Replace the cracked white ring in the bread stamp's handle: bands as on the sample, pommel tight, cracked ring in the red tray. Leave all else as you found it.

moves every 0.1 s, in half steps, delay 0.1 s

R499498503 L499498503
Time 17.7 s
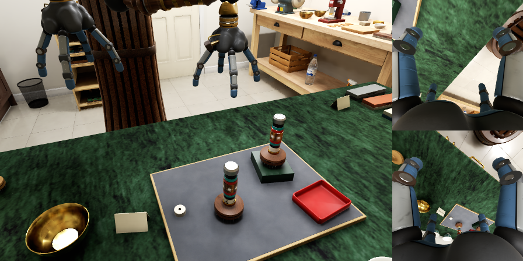C534 R415562427500600500599500511195t500390679i609500679m500609679r391500679e320499470 L526587459500600500401500489195t500610679i610500679m500390679r390500679e432521503

Rt500509504i495500502m500495502r505500502
Rt500544512i477502509m500477509r523501509
Rt500583508i450504512m499450512r550502512
Rt500607487i440505509m499440509r560503509
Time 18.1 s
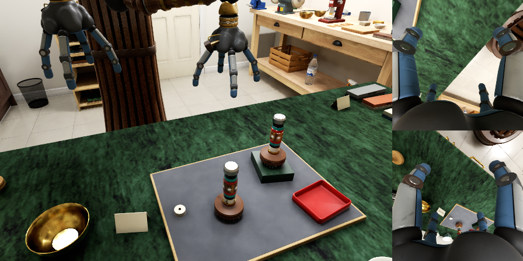C534 R415562427500600500599500511158t500419689i597501685m500597685r403501685e320499470 L526586459500600500401500489195t500610679i610500679m500390679r390500679e432521503

Rt500590471i446503502m499446502r554503502
Rt500550475i468502499m500468499r532502499
Rt500518488i491501499m500491500r509501500
Rt500505496i499500499m500499499r501500499
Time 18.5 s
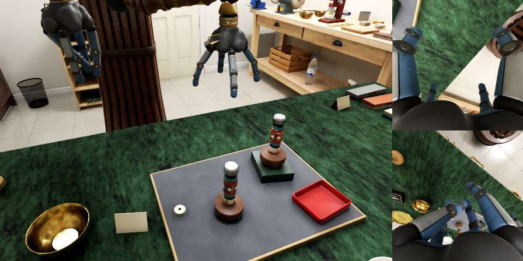C534 R415562427500600500599500511000t500523665i538505690m499538690r462504690e320499470 L526586459500600500401500489195t500610679i610500679m500390679r390500679e432521503

Rt500495503i494498490m500494490r506498490
Rt500488508i491496469m501491469r510497469
Rt500482512i498495449m501498449r502497449
Ri506497456m501501457r494498455
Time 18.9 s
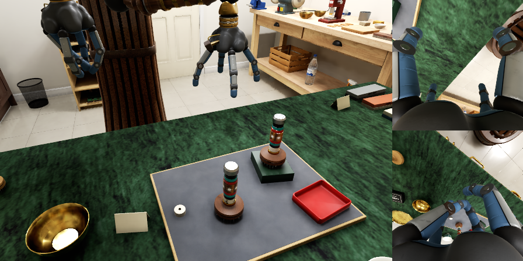C534 R415562427500600500599500511000t500521665i525502669m499532674r475501669e320499470 L526586459500600500401500489195t500610679i610500679m500390679r390500679e432521503

Rm500501472
Rt500492504i506500495m500504489r495500495
Ri503500497m500504495r497500497
Rt500495502 Li499500500m500501500r501500500
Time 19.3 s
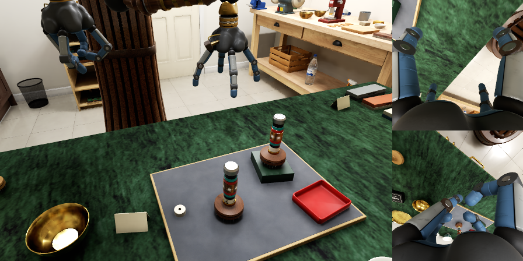C534 R415562427500600500599500511010t500503677i534500635m500533634r467500635e320499470 L526586459500600500401500489195t500610679i610500679m500390679r390500679e432521503

Rt500498501 L499488503t500494500i494500500m500506500r506500500
L499470503t500488500i488500500m500512500r512500500
L501452502t500489500i489500500m500511500r512500500
L499442503t500492500i489500500m500511500r511500500
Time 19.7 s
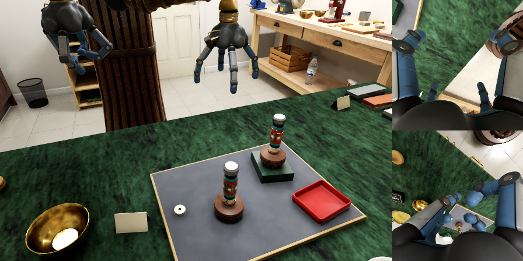C534 R415562427500600500599500511015t500500679i534500632m500534632r466500632e320499470 L526582459500600500401500489181t500600679i600500679m500400679r400500679e431520502

L499446503t500494500i489500500m500511500r511500500
L499460503t500495500i489500500m500511500r511500500
L501476502t500494500i489500500m500511500r511500500
Lt500493500i489500500m500511500r511500500
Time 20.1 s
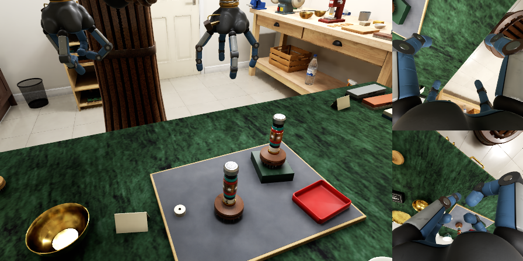C534 R415562427500600500599500511015t500500679i534500632m500534632r466500632e320499470 L526572459500600500401500489159t500592679i587500679m500413679r414500679e431517500

L499498503t500492500i489500500m500511500r511500500
Lt500491500i489500500m500511500r511500500
Lt500491500i488500500m500512500r512500500
Lt500491500i488500500m500512500r512500500
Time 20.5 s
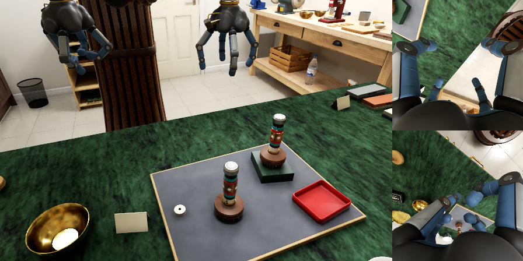C534 R415562427500600500599500511015t500500679i534500632m500534632r466500632e320499470 L526571459500600500401500489135t500581679i573500679m500427679r427500679e431517499

Lt500491500i488500500m500512500r512500500
L500498504t500491500i488500500m500512500r512500500
Lt500489500i488500500m500512500r512500500
L499498503t500488500i488500500m500512500r512500500
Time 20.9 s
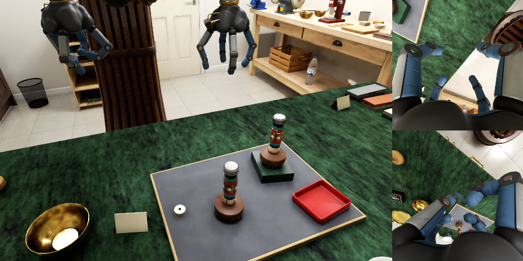C534 R415562427500600500599500511015t500500679i534500632m500534632r466500632e320499470 L526571459500600500401500489109t500570679i559500679m500441679r442500679e431517499

Lt500488500i487500500m500513500r513500500
Lt500487500i487500500m500513500r513500500
Lt500487500i487500500m500513500r513500500
Lt500487500i487500500m500513500r512500500
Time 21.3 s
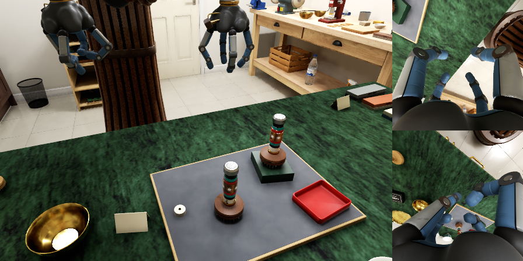C534 R415562427500600500599500511015t500500679i534500632m500534632r466500632e320499470 L526571459500600500401500489077t500553679i543500679m500457679r457500679e431517499

Lt500487500i494500500m500506500r506500500 B501502499
Lt500487499i495500499m500505499r505500499 B505509497
Lt500496499i493500498m500507498r507500498 B510519494
Lt500491496i482500493m500518493r518500493 B515530491
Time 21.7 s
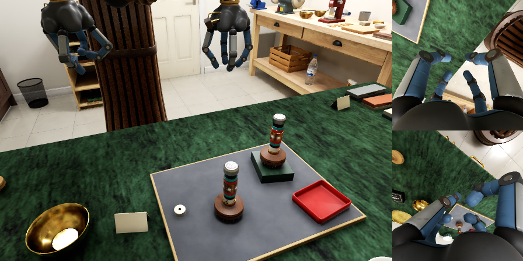C534 R416561427501600500599500511015t500500679i534500632m500534632r466500632e322499470 L527571457500600500401500489051t500537679i534500679m500466679r466500679e432517499

Lt500496500i500500501m500500501r500500501 B520539488
Lt500494499i495500498m500505498r505500498 B524546486
Lt500503502i509500503m500491503r491500503 B527552484
Lt500501502 B529555483
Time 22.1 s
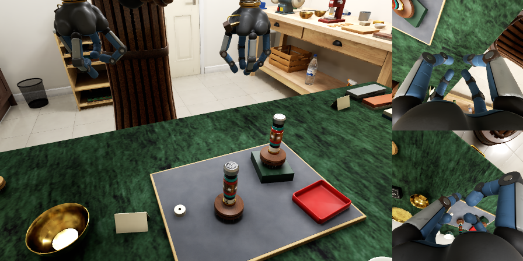C534 R430562418500600500600500507015t500500679i534500632m500534632r466500632e335499466 L542572445500600500400500493037t500531677i526500677m500474677r474500677e447517490

Lt500501501 B530555483
B529554483
B527551484
B524547485
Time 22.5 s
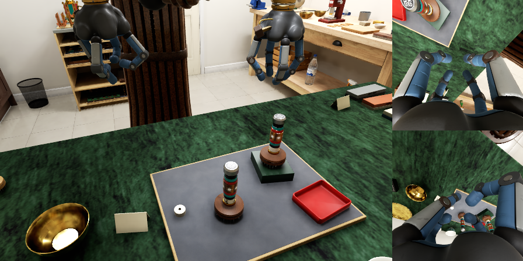C534 R446562406500600500600500501015t500500679i534500632m500534632r466500632e354499459 L560572426500600500400500499045t500533679i532500679m500468679r467500679e467517478

B520540487
B516532490
B511522494
B506511497
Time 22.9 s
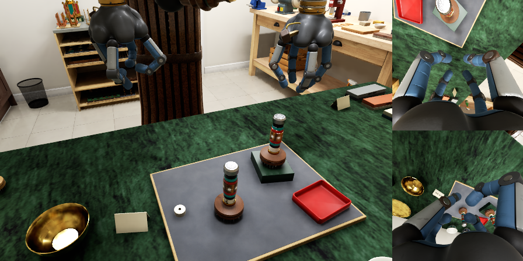C534 R458562397500600500600500498015t500500679i534500632m500534632r466500632e367499454 L572572414500600501400500502045t500532679i533500679m500467679r467500679e481517468

hold
hold
hold
hold
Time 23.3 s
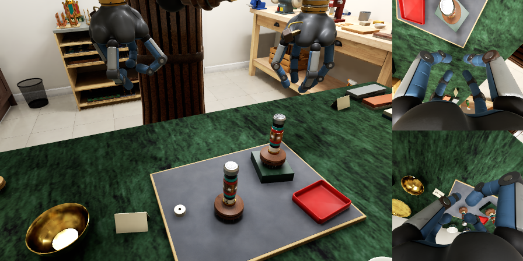C534 R457562397500600500600500497015t500500679i534500632m500534632r466500632e369499453 L571571413500600500400500503045t500532679i533500679m500467679r467500679e483517466

hold
hold
hold
hold
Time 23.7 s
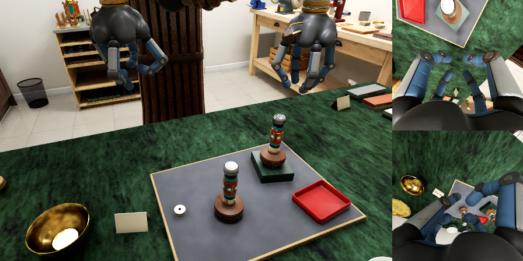C534 R458562397500600500600500498015t500500679i534500632m500534632r466500632e370499452 L572572413500600500400500502045t500532679i533500679m500467679r467500679e483517466

hold
R516494496477474496500 L482496488500518500500t500503500i503500500m500497500r497500500
R534492489454446492500 L467496465500538500500
R542490486441430493500 L449494445499556498500
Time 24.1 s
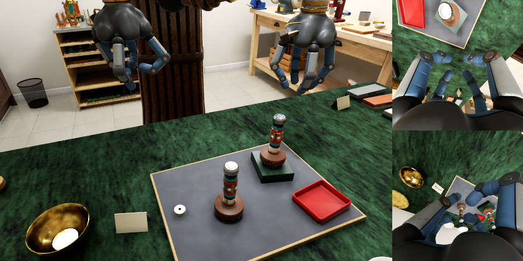C534 R461561395503599489599498512015t500500679i535500632m500534632r466500632e368499453 L569571410500600500401500512048t500534679i534500679m500466679r466500679e483517466

R543490483438420496500e446490517 L435494431498572501500
R543490483438414500500e445480513 L427494423498580501500
R542490482437412503500e445476513 L428494421500582500500
R544490481436410508500e450468509 L428492419500584500500
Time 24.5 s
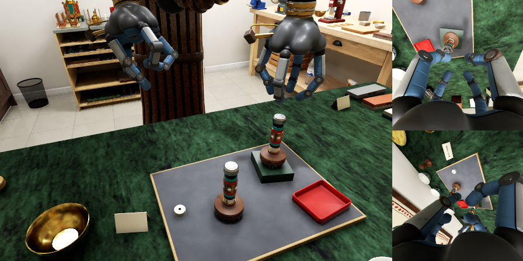C534 R471559390523585453574515565015t500500679i535500632m500534633r466500632e358497456 L555570394500600501423500563051t500535679i535500679m500465679r464500679e483518468

R544490481437410509500e458456501 L428492419498584501500
R538492483445418508500e469450493 L428492421498584501500
R528492485456434508500 L428492421498584501500
R514494492474462504500 L428492419497584503500e514468464
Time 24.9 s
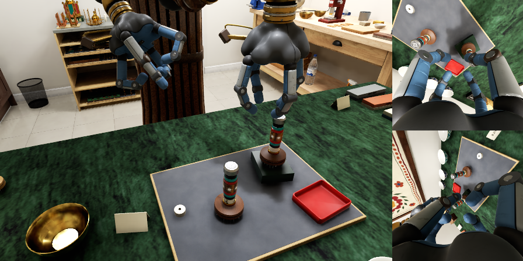C534 R481557385552565444522553582015t500500679i535500632m500534633r466500632e349487456 L539569376501600501477499597051t500535679i535500679m500465679r464500679e485516464

R504498500492486501500 L428492421497582503500e515460460
L432492424496578501500
L439490431498572501500
L454492449498554501500
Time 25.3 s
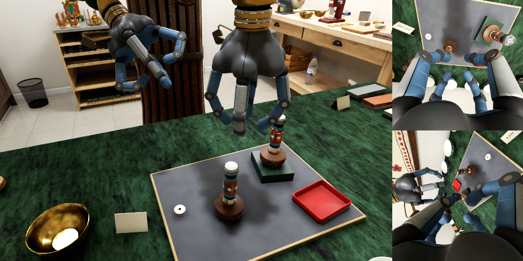C534 R482556384557562446512559580015t500500679i535500632m500534632r466500632e348483455 L523568358501600501538499592051t500535679i535500679m500465679r464500679e488509457

L472494468496534501500
L489496487497516503500
L497496499
L503496501498500501500
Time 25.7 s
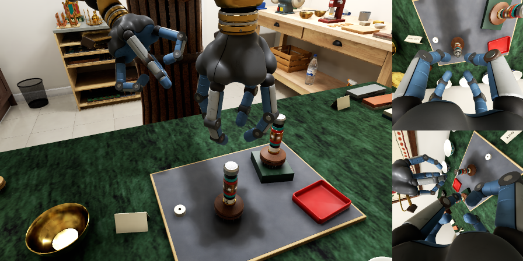C534 R483556384557562446513559580015t500500679i535500632m500534632r466500632e348483455 L517567351500600501558499581051t500535679i535500679m500464679r464500679e491504452

hold
R501498502
L501500504
R503498503
R503496503 L504500505
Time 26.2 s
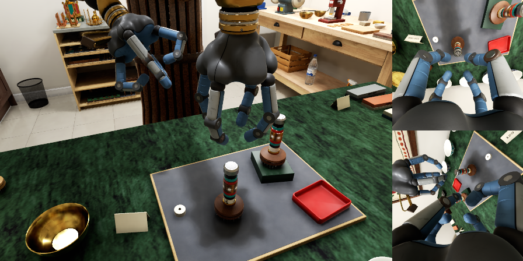C534 R483556384557562446513559580015t500500679i535500632m500534632r466500632e348483455 L518567351500600500558500581051t500535679i535500679m500464679r464500679e491504452

L503498503
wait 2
L501498504
R501500504
R501504504
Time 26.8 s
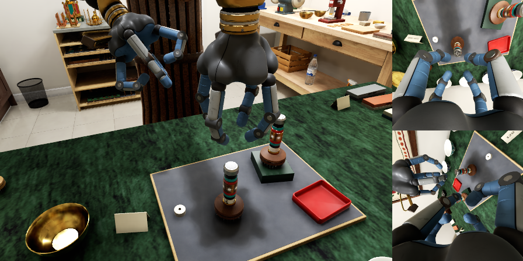C534 R483556384557562446513559580015t500500679i535500632m500534632r466500632e348483454 L518567351500600500558500581051t500535679i535500679m500464679r464500679e491504453

R501508504e504510499 Le501498491
R501512502e503516497 Le501504491
R501516502e503518497 Le503508490
R501518502e503518497 L501496502e503506490
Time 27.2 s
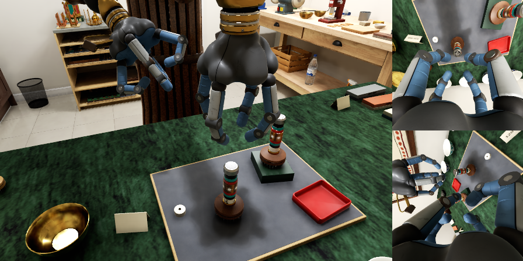C534 R483559384557562446513559580015t500500679i535500632m500534632r466500632e348486455 L518568351500600500558500581051t500535679i535500679m500464679r464500679e490505452

R501524504e505522496 Le502510489
R501528504e505528496 Le502514489
R503530501e505532496 L501496504e502516489
R501532502e505534496 Le502516489
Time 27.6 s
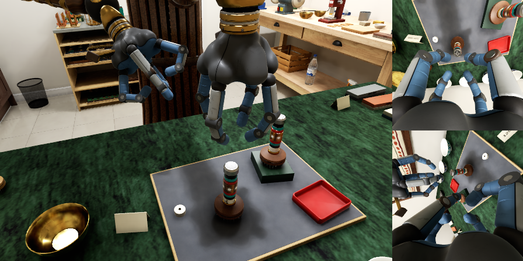C534 R483565384557562446513559580015t500500679i535500632m500534632r466500632e348491455 L518567351500600500558500581051t500535679i535500679m500464679r464500679e489509452

R501536502e503536497 Le501518487
R501540502e503538497 Le503518486
R501540502e505538496 Le503518486
R501540504e503540497 Le503518486
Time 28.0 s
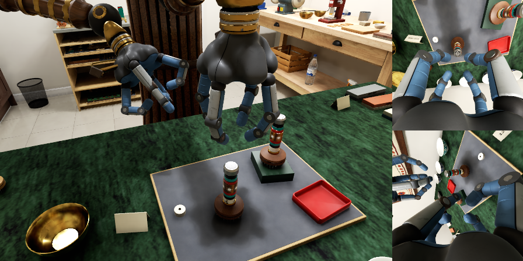C534 R483574384557562446513559580015t500500679i535500632m500534632r466500632e348500455 L518567351500600500558500581051t500535679i535500679m500464679r464500679e488515450

R501540504e503540497 Le503520486
R501540504e503540497 Le503520486
R501542502e505540496 Le503518486
R501540502e505540496 Le503518486
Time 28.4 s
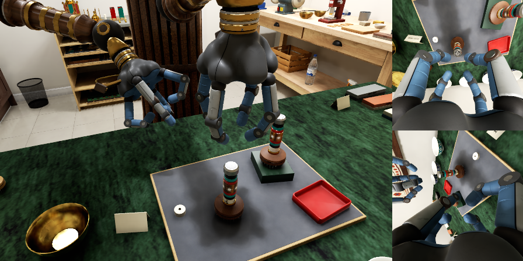C534 R483583384557562446513559580015t500500679i535500632m500534633r466500632e348510455 L518567351500600500558500581051t500535679i535500679m500464679r464500679e487521449

R501538502e503538497 Le503518486
R501536504e503536497 Le506516487
R501534504e505534496 L501498502e506514487
R501532502e505530496 Le504512488
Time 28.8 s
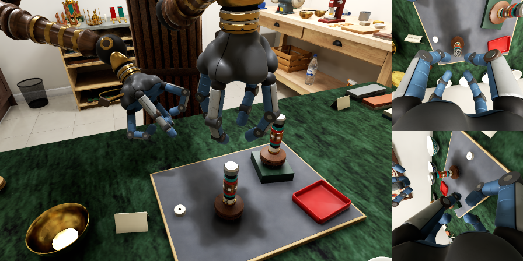C534 R483593384557562446513559580015t500500679i535500632m500534632r466500632e348521455 L518567351500600500558500581051t500535679i535500679m500464679r464500679e486528446

R503528501e505528496 Le505510490
R503524501e504524499 Le505506490
R501520504e504520499 Le505506492
R501516502e503516497 L501500504e506504493
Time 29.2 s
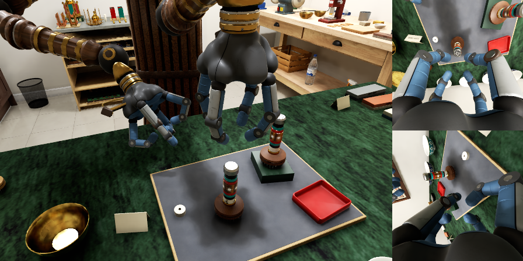C534 R483598384557562446513559580015t500500679i535500632m500534632r466500632e348526455 L518567351500600500558500581051t500535679i535500679m500464679r464500679e486530445

R501512502e503510497 Le506502493
R501508502e503506497
Re503502497
hold
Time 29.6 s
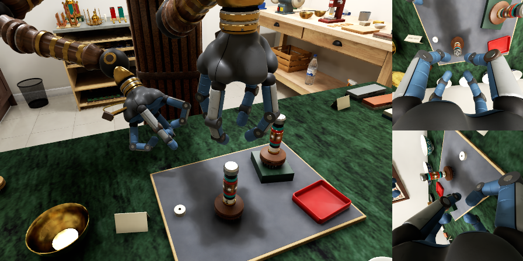C534 R483601384557562446513559580015t500500679i535500632m500534632r466500632e348529455 L518567351500600500558500581051t500535679i535500679m500464679r464500679e486532445

hold
R515506490 L501512502498544501500
R531514475 L499524503498588501500
R542516464 L501530504500600500500
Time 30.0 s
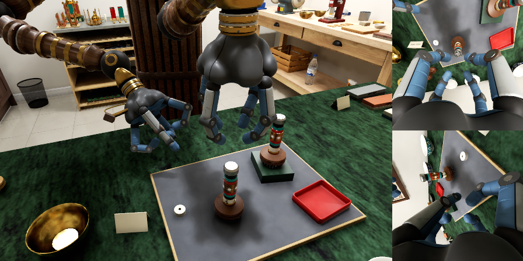C534 R485602382557562446513559580015t500500679i535500632m500534632r466500632e349529454 L517569351500600499576500565051t500535679i535500679m500464679r464500679e487533445

R545516461 L503528503500602500500e529522502
R544518464 L501528504500604500500e527520503
R542518464 L500526504500602500500e529522504
R541518463 L498526505500602500500e531522503
